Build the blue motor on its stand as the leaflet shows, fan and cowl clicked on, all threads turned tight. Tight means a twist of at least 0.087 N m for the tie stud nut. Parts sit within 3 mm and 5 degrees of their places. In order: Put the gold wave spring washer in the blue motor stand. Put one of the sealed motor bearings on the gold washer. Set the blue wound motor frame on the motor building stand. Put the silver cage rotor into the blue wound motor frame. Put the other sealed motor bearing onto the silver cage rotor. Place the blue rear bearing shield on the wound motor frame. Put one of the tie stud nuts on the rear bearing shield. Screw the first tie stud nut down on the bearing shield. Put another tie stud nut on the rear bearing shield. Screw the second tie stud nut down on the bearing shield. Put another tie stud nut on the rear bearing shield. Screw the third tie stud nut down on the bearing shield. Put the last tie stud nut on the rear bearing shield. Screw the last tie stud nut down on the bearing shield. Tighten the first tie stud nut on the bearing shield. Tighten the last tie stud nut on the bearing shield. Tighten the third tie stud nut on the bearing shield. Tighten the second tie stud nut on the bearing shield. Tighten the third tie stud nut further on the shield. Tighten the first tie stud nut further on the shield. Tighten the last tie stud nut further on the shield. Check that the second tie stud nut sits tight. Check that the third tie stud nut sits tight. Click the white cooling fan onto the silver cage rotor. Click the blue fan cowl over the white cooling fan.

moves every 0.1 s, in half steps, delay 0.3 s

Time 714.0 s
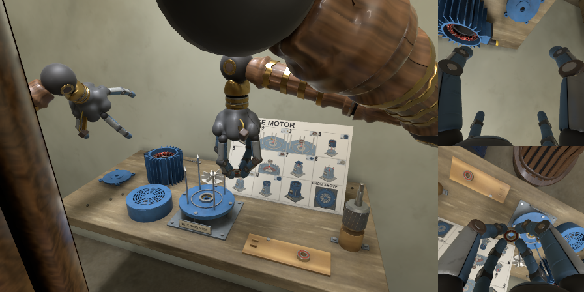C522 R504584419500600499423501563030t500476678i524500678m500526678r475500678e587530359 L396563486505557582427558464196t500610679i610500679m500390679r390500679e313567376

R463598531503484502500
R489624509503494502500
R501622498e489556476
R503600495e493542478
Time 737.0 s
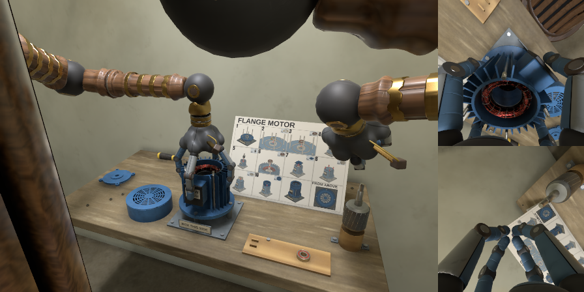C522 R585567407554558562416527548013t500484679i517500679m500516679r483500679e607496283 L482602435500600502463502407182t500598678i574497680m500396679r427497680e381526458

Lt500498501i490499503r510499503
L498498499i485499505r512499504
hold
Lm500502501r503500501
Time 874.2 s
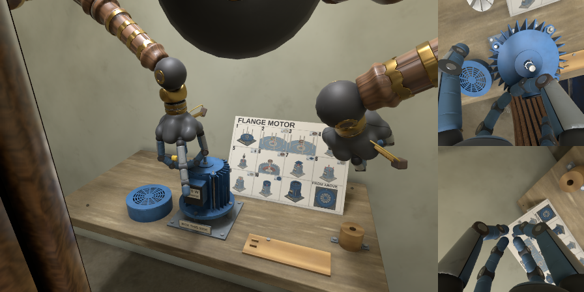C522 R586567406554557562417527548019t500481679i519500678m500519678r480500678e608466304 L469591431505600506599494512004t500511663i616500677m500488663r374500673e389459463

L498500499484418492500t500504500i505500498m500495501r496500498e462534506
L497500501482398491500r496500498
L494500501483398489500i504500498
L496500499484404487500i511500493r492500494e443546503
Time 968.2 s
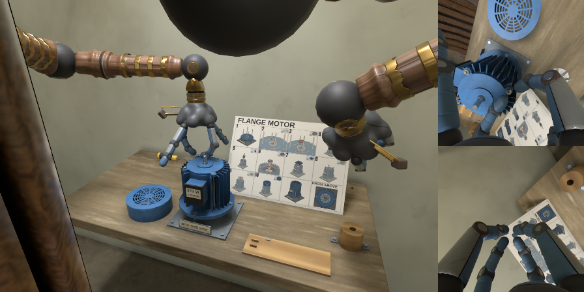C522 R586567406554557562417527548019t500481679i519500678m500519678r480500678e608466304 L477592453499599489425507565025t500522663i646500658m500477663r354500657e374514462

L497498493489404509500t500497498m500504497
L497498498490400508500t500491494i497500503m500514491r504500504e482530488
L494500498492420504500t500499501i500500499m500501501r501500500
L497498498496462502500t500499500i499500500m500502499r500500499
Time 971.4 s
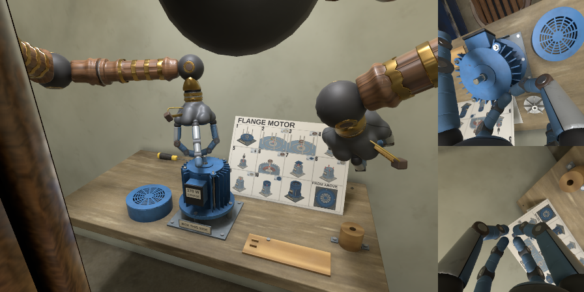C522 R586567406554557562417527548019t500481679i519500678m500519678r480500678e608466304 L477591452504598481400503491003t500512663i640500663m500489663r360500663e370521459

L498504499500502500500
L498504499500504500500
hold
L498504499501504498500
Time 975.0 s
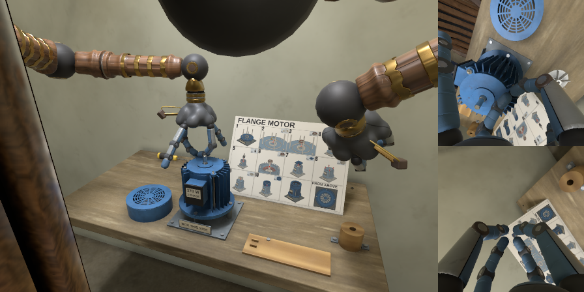C522 R586567406554557562417527548019t500481679i519500678m500519678r480500678e608466304 L477591452499599490425506565004t500511663i640500663m500488663r360500663e374514462

hold
hold
hold
hold
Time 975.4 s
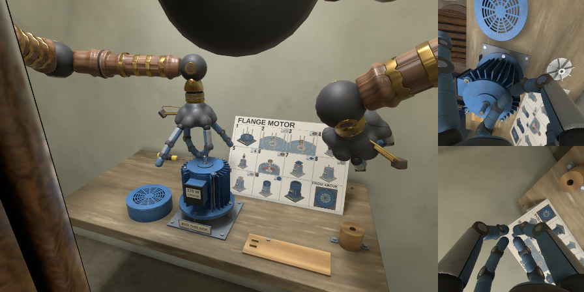C522 R586567406554557562417527548019t500481679i519500678m500519678r480500678e608466304 L477591452500600492440506580004t500511663i640500663m500488663r360500663e373513462

L499504497501514498500
L499504497502528494500e499492502
L499504497503534492500
L499502497503534492500
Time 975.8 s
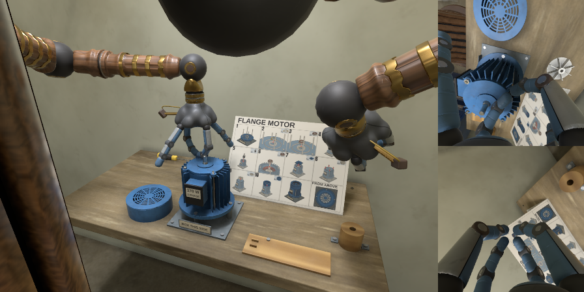C522 R586567406554557562417527548019t500481679i519500678m500519678r480500678e608466304 L477591452500600492441506581004t500511663i640500663m500488663r360500663e373513462

L499502497502534494500
L499504497503530495500
L499504497502520497500
hold
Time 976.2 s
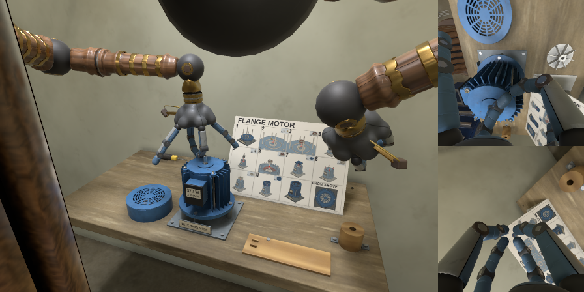C522 R586567406554557562417527548019t500481679i519500678m500519678r480500678e608466304 L477591452504600494463507593004t500511663i640500663m500488663r360500663e371511462

Li499500501m498506497r501500501
hold
hold
L499504497499512497500
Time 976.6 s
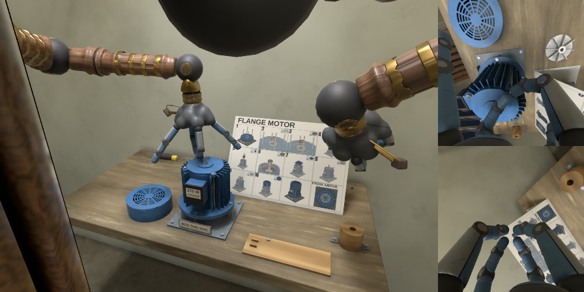C522 R586567406554557562417527548019t500481679i519500678m500519678r480500678e608466304 L477591452505600494474507596004t500511663i640500663m500488663r361500663e370511462

L499504497502522494500
L499504497502528494500
L499504497501526496500
L499504497501516496500
hold
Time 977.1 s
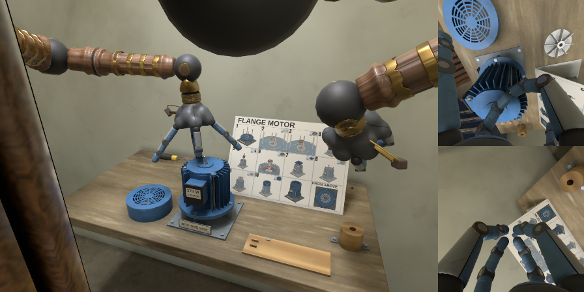C522 R586567406554557562417527548019t500481679i519500678m500519678r480500678e608466304 L477591452507600495485506599004t500511663i639500664m500488663r361500664e369511462

hold
L499504497499512497500
L499504497501524496500e502494501
L499504497501528496500
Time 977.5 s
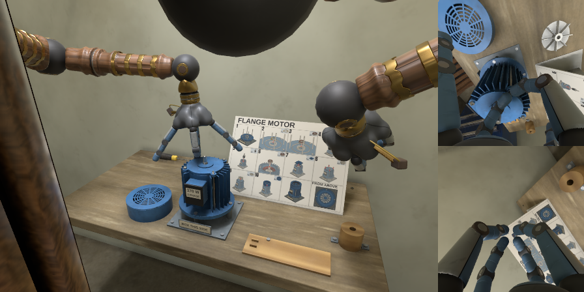C522 R586567406554557562417527548019t500481679i519500678m500519678r480500678e608466304 L477591452508600494495506600004t500511663i639500664m500488663r361500664e368511462

L499504497501526496500
L499504497499516497500t500495496i499500500m499507495r501500501
hold
Lt500494495i498500501m500509494r502500501
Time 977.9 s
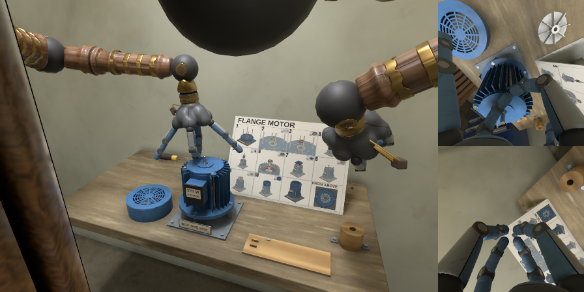C522 R586567406554557562417527548019t500481679i519500678m500519678r480500678e608466304 L477591452510599493511506599004t500512663i639500664m499488663r361500664e367509462

hold
L499502497501502498500t500493495i498500502m500510493
L499502497499512497500t500492495m499511493r501500501
L499502497501522496500
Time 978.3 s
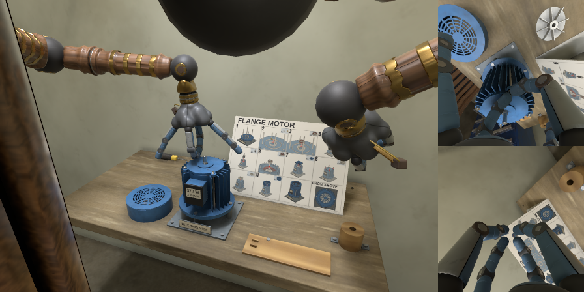C522 R586567406554557562417527548019t500481679i519500678m500519678r480500678e608466304 L477591452510599492516506599004t500512663i637500664m499488663r363500665e366509462

L499502497501528496500t500491494i498500501m499512492r502500502
L499504497501526496500t500491493i498500501m500513490r503500502
L499504497499516497500
Lt500490492i499500501m500515489
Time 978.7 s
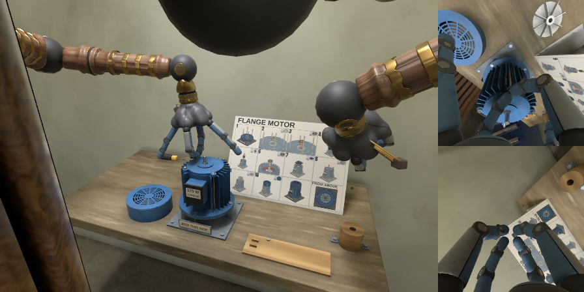C522 R585567406554557562417527548019t500481679i519500678m500519678r480500678e608466304 L477591452511599492526505596004t500512663i636500666m499488663r364500666e366509461

hold
Lt500489491i498500501m500516488r501500501
hold
L499504497501504498500t500488491i498500501m500518487r502500501
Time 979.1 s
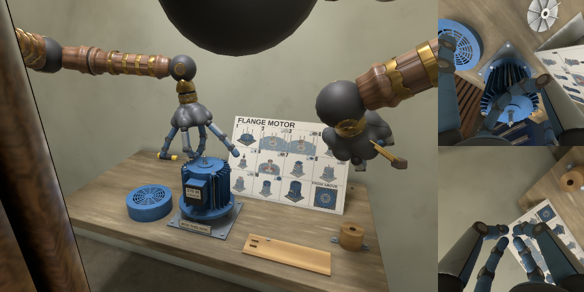C522 R586567406554557562417527548019t500481679i519500678m500519678r480500678e608466304 L477591452512599490536505593004t500511663i634500667m500488663r367500668e365509461

L499504497499512497500
L499504497499522497500t500487489i498500501m500519485r502500501
L498504499501528496500
L498504499501526496500t500486489i498500502m499520484r502500501
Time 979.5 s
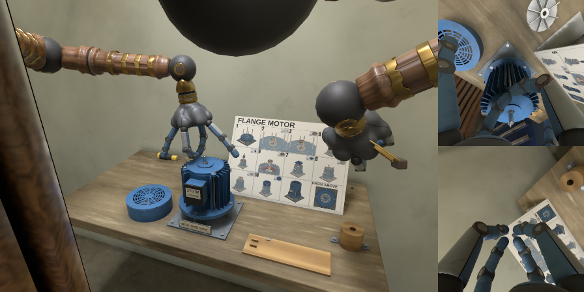C522 R586567406554557562417527548019t500481679i519500678m500519678r480500678e608466304 L477591452512599491538504593004t500511663i631500668m500488663r369500669e365509461

L499504497499516497500t500486488m499521483r502500501e502498501
hold
Lt500485487i498500501m500522481r502500501
hold
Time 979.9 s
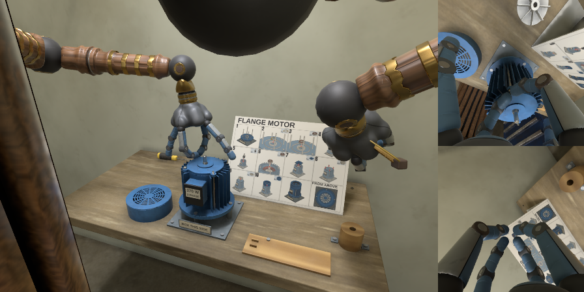C522 R586567406554557562417527548019t500481679i519500678m500519678r480500678e608466304 L477591452513598488553503585004t500511663i630500670m500488663r371500670e365509461

Lt500484486i498500501m500523480r502500501
hold
L499504497500504500500t500483485i498500501m499525478r502500502
L499504497499516497500
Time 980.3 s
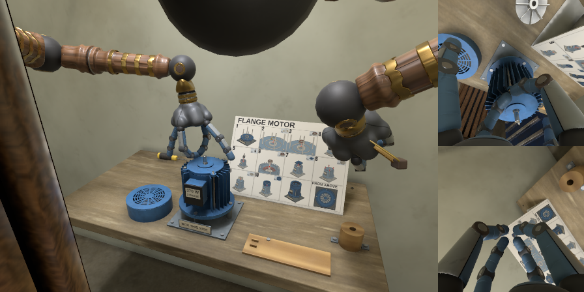C522 R586567406554557562417527548019t500481679i519500678m500519678r480500678e608466304 L477591452513598488554503584004t500511663i627500671m500488663r373500671e365509461

L498504499499524497500t500482484i497500501m500526477r502500502
L499504497499528497500
L499504497499526497500t500481483i498500501m501527475
hold
Lt500480482i499500501m500528474
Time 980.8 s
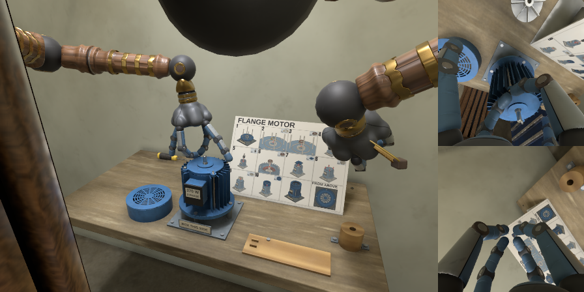C522 R585567406554557562417527548019t500481679i519500678m500519678r480500678e608466304 L477591452512598486562503578004t500511663i625500672m499488663r374500672e365509461

Li498500501m500529473
hold
Lt500479481i498500501m500530472r501500500
Lt500479480i498500501m500530471
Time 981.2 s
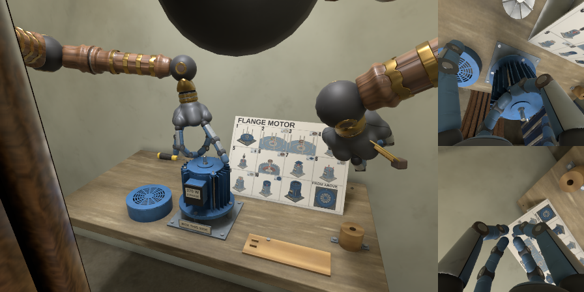C522 R586567406554557562417527548019t500481679i519500678m500519678r480500678e608466304 L477591452512598485570503571004t500511663i623500673m500488663r375500673e365509462

L498498499500500500500m499531470r502500501
Lt500478479i498500501m499532469r504500502
hold
Lt500478478i498500501m499533467
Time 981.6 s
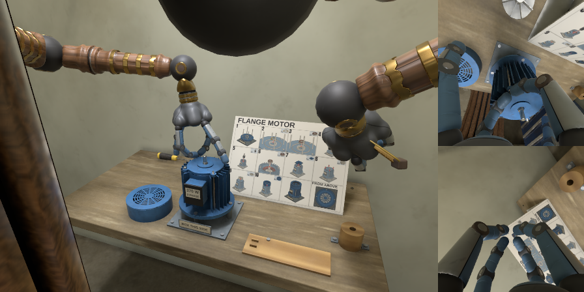C522 R586567406554557562417527548019t500481679i519500678m500519678r480500678e608466304 L477591452512598485570503571003t500511663i621500674m500488663r377500674e365509462

Lt500484486m500524479
Lt500496497i501500500m500506496r499500500
Lt500501500m500499500r498500499
Lt500502500m500498500
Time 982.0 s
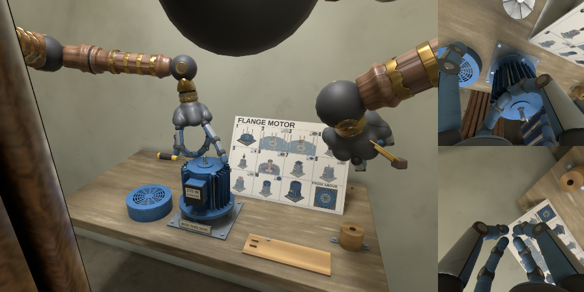C522 R586567406554557562417527548019t500481679i519500678m500519678r480500678e608466304 L477591452511598485570503571003t500511663i619500675m500488663r380500675e365508462

Lt500503500m500498500
Lt500503500m500497500
Lt500506500i507500496m500493500r493500496
Lt500508500i516500490m500492500r485500491
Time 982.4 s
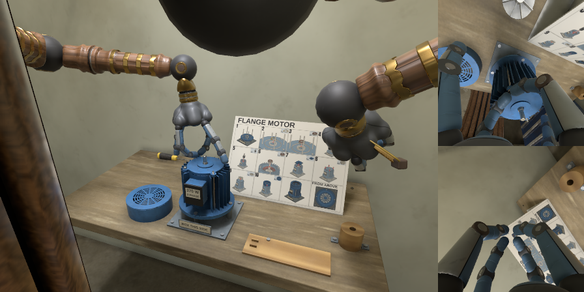C522 R586567406554557562417527548019t500481679i519500678m500519678r480500678e608466304 L477591452512598485570503571005t500512663i620500675m500488663r379500675e365508462

Li516500490r484500489
Li515500489r486500489
Li511500491r490500492
Li508500493r492500494
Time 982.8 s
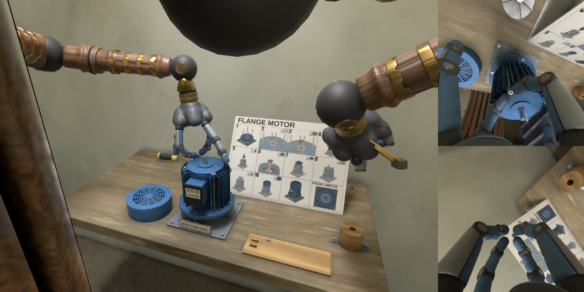C522 R586567406554557562417527548019t500481679i519500678m500519678r480500678e608466304 L477591452512598485570503571017t500518663i627500671m500482663r372500671e365509462

Li505500496
hold
hold
L497500498501466503500t500496500i501500500m500504500e497536491
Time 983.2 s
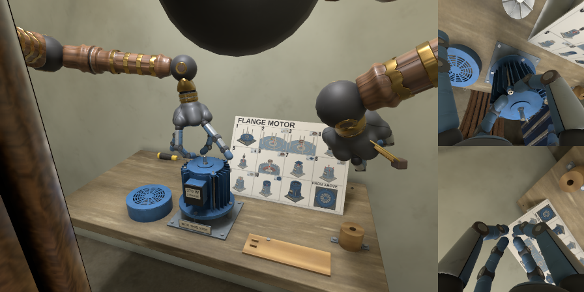C522 R586567406554557562417527548019t500481679i519500678m500519678r480500678e608466304 L477591452512598485570503571024t500522663i643500660m500478663r356500659e365509462

L498500496502430508500t500495497i498500502m500507496r501500501e494552487
L498498496501418510500t500498499i501500500m500502499r500500499
L499498497501418513500t500496497i498500501m500506496r501500500
L499500497499416516500t500500501i501500499m500499501r498500498
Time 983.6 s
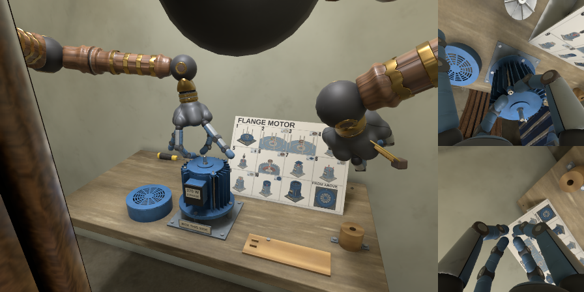C522 R586567406554557562417527548019t500481679i519500678m500519678r480500678e608466304 L477591452512598486563503578023t500521663i646500657m500479663r354500658e365511461

L499500497498412518500i501500499m500499502r497500497e529510503
L500498500496412517500i503500497r497500497
L498498499497438512500i504500496r495500496
L497500498498474506500r495500496
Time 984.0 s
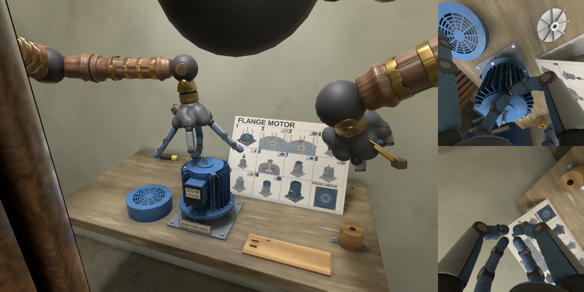C522 R586567406554557562417527548019t500481679i519500678m500519678r480500678e608466304 L477591452509599493504507600012t500516661i643500661m500485660r359500662e367517460

Li505500496
Li503500497
Li503500497
Li501500499
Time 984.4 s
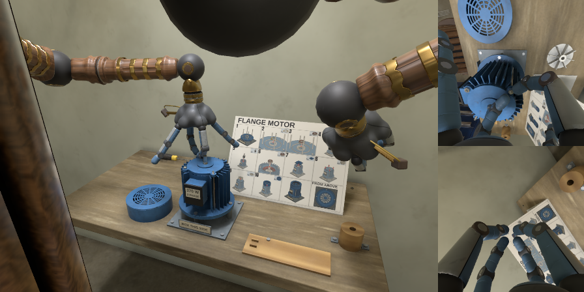C522 R586567406554557562417527548019t500481679i519500678m500519678r480500678e608466304 L477591452503600494459507591015t500518662i643500661m500483663r357500660e371519460

Lm500499500
L498500499t500496500m500504500
hold
L500502500t500495500m500504500
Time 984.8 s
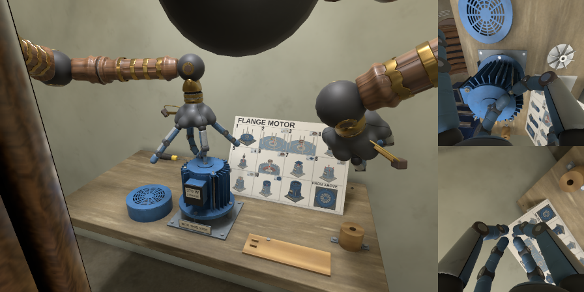C522 R586567406554557562417527548019t500481679i519500678m500519678r480500678e608466304 L477591452503600493459507591015t500518662i646500657m500483663r354500658e371519460

Lt500495500m500505500
Lt500498500m500505500
L497498498t500501500m500501500
Lt500497497i498500502m500505495r502500501
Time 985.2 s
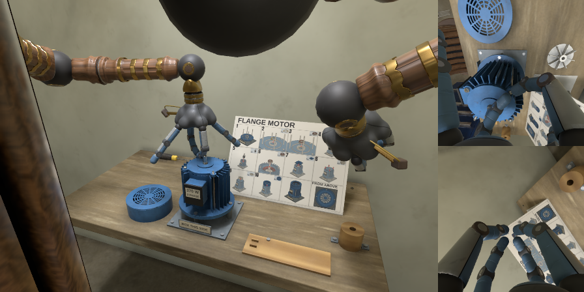C522 R586567406554557562417527548019t500481679i519500678m500519678r480500678e608466304 L478592452503600493460507591007t500513662i646500657m500487663r354500658e371519460

Li496500504r503500502
Lt500495498m500505497r505500504
hold
Lt500495497m500506496r504500503
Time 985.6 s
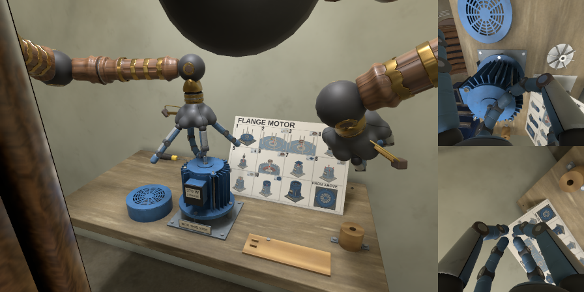C522 R586567406554557562417527548019t500481679i519500678m500519678r480500678e608466304 L478591452503600494460507591004t500513663i646500657m500489663r355500658e371519460

Li499500501m500507495r504500503
L498502499500502500500t500495496r503500503
L498502499501504498500t500494496i499500501m501508494r502500502
L497502498501504498500
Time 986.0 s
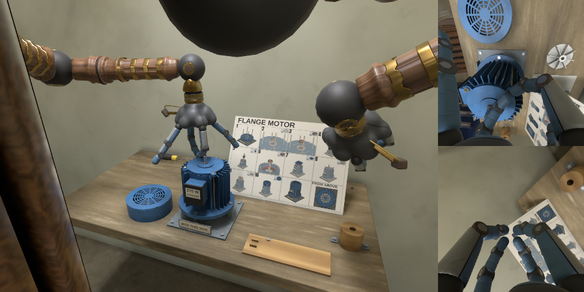C522 R586567406554557562417527548019t500481679i519500678m500519678r480500678e608466304 L477591452503600494459507591004t500512663i642500661m500489663r360500662e371519460

Lt500493495i499500501m500510493r502500502
L498502499500504500500
Lt500492494i499500501m501511492
L498502499501504498500m501512492r498500498
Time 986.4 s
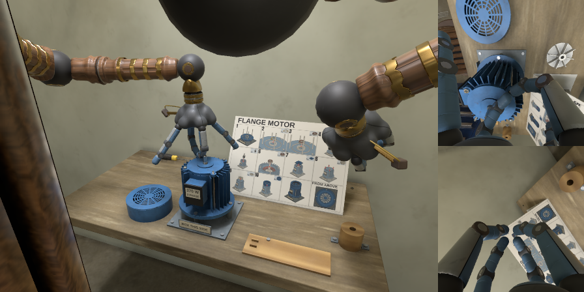C522 R586567406554557562417527548019t500481679i519500678m500519678r480500678e608466304 L477591452503600494461507592004t500512663i641500662m500488663r363500665e371519460

Lt500491493i498500501m501513490r498500498
L497502498500504500500
Lt500490492m501514489r497500498
L498502499501504498500i495500503m501515489
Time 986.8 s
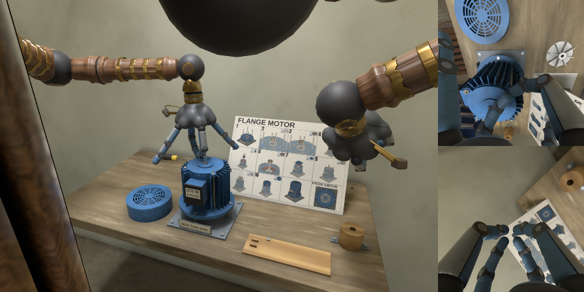C522 R586567406554557562417527548019t500481679i519500678m500519678r480500678e608466304 L478591452503600494464507593004t500512663i640500663m500488663r364500666e371519460

Lt500489491i494500504m501516488r497500497
L497504498499504497500
Lt500488491i496500503m501517487r499500499
L498504499500504500500
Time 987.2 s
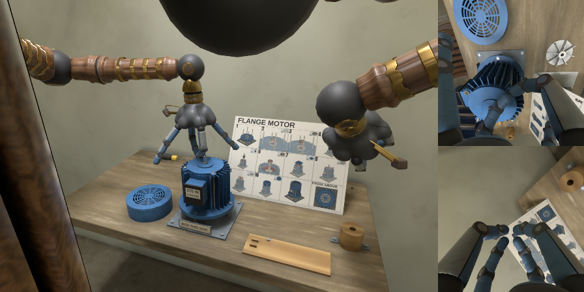C522 R586567406554557562417527548019t500481679i519500678m500519678r480500678e608466304 L478591452504600494466506594004t500512663i636500665m500488663r364500666e371519460

Lt500487490i497500502m501518486
L497504498500504500500m500519485r496500497
Lt500487489i498500501m500520484
L497504498501504498500
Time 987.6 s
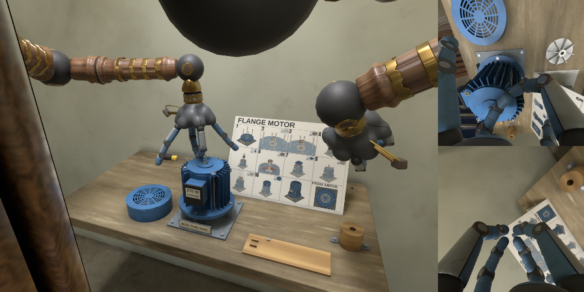C522 R586567406554557562417527548019t500481679i519500678m500519678r480500678e608466304 L478591452504600494468507595004t500511663i631500669m500488663r367500668e370519460

Lt500486488i498500501m501521483r498500498
L497504498500504500500t500485487m500522482r499500499
L498504499500504500500
Lt500484487i498500501m501523481
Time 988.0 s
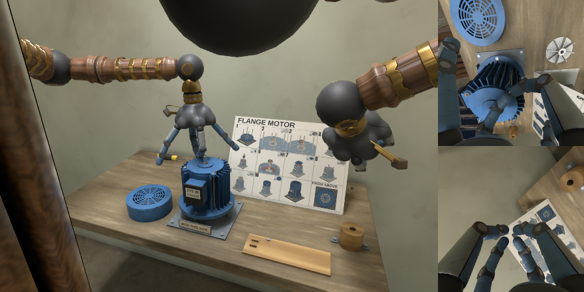C522 R586567406554557562417527548019t500481679i519500678m500519678r480500678e608466304 L478591452504600494470507595004t500511663i629500670m500488663r366500668e370519460

L497504498501504498500t500484486m500524480
hold
L497504498498504499500t500483485i498500501m500525478r497500498
L497504498498504499500e502496501
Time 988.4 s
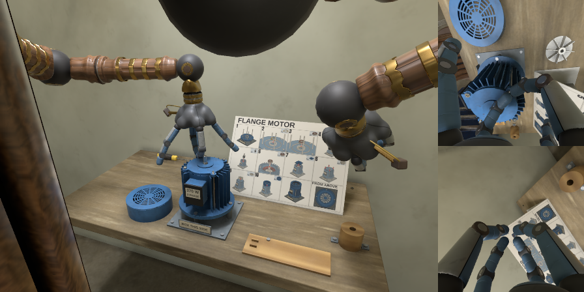C522 R586567406554557562417527548019t500481679i519500678m500519678r480500678e608466304 L478591452504600494472507596004t500511663i627500671m500488663r369500670e370519460

L497504498501504498500t500482484i498500502m500526477r498500498
hold
L497504498500504500500t500481483i498500502m500527475
Li497500501m500528475r505500503
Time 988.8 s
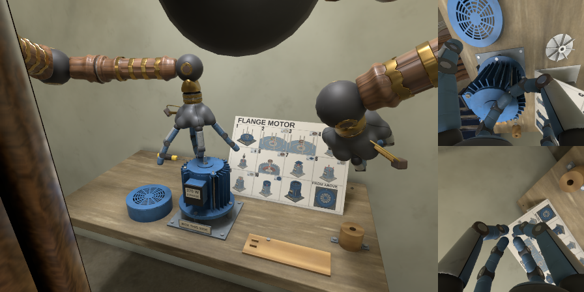C522 R586567406554557562417527548019t500481679i519500678m500519678r480500678e608466304 L478591452505600494475507597004t500511663i625500672m500488663r367500668e370518460

L498504499500504500500t500480482i498500501m500528474r507500504
L497504498501504498500i498500501m500529473r507500504
L497504498499504497500t500480481m500529472r506500503
L497504498499508497500t500479480i498500501m500530471r506500503
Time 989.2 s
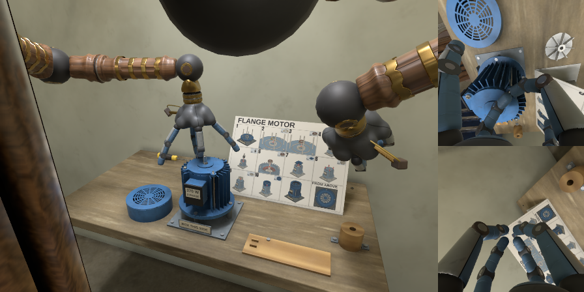C522 R586567406554557562417527548019t500481679i519500678m500519678r480500678e608466304 L478591452505600494477507597003t500511663i622500674m500488663r370500669e370517460

L497504498501518496500
L497504498501526496500i498500501m501531470r504500502
L497504498502528494500t500478479i498500501m501532469r503500502
L497504498502530494500
